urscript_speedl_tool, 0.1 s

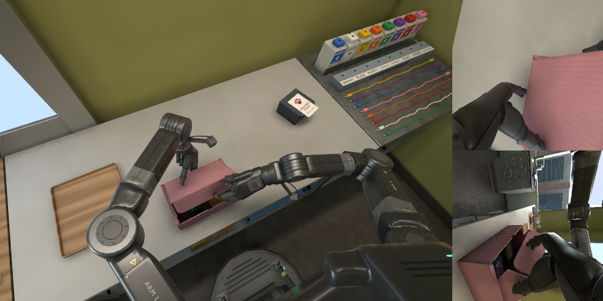R 35 721 281, -59 69 42, -68 -14 -72, 85, tips 15 -2 125, 24 98 126, 7 99 125, -10 41 63, -21 39 57. L -103 755 329, -12 77 -63, -23 -64 -74, 96, tips 15 12 123, 23 -106 124, 6 -106 125, -10 -41 66, -21 -39 60. Base. Camera 859, 3 87 49, 100 -4 0

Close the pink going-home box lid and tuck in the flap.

speedl(in_tool([0.034, -0.013, 0.017, 0.06, -0.10, -0.08]), a=5) # right
rq_move(25) # right
set_thumb([0.000, 0.000, 0.000]) # right
set_index([0.000, 0.000, 0.000]) # right
set_middle([0.000, 0.000, 0.000]) # right
set_ring([0.000, 0.000, 0.000]) # right
set_little([0.000, 0.000, 0.000]) # right
speedl(in_tool([0.011, 0.001, 0.021, 0.36, 0.17, -0.19]), a=5) # left
rq_move(0) # left
set_thumb([0.000, 0.000, 0.000]) # left
set_index([0.010, 0.005, -0.003]) # left
set_middle([0.000, 0.000, 0.000]) # left
set_ring([0.000, 0.000, 0.000]) # left
set_little([0.000, 0.000, 0.000]) # left
set_base([0.000, 0.000, 0.00])
